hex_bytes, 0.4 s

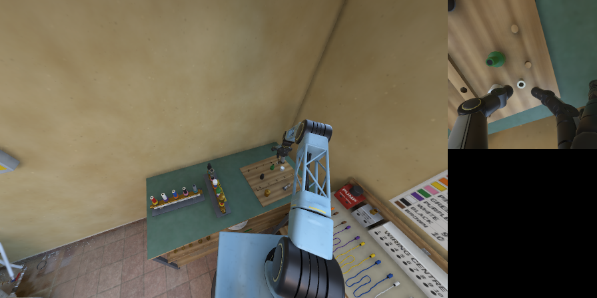R 486 1026 832, 0 100 5, 2 -5 100, 35, tips 0 -31 176, 30 124 157, 0 28 178, -30 124 157. Base. Head 3 47. Camera 1104, 0 73 68, 100 0 0

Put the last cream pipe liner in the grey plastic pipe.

8087EB9C1800800800DD280084F8008008008008007AE800800800800800800800800800
